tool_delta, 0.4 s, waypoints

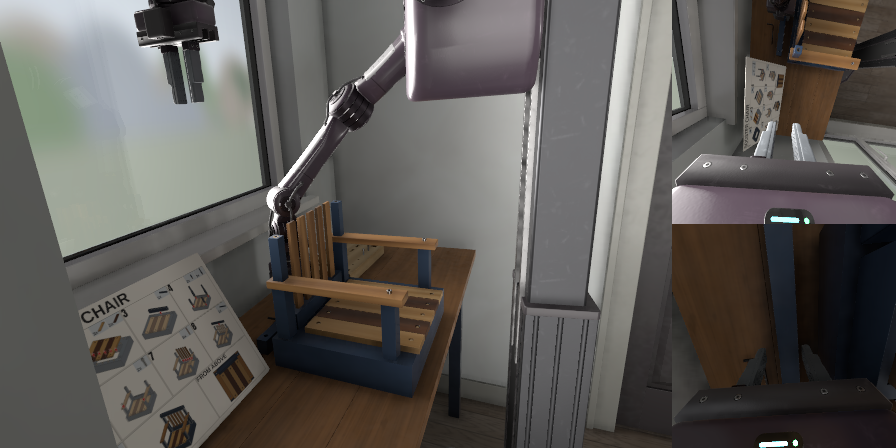R -147 500 962, 0 100 0, 91 0 -41, 50. L -226 -32 640, 0 100 0, 93 0 -36, 22. Base. Camera 546, -2 29 96, 100 7 0

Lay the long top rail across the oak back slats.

R500499517501500498500 L501500500500500500500 B500500500
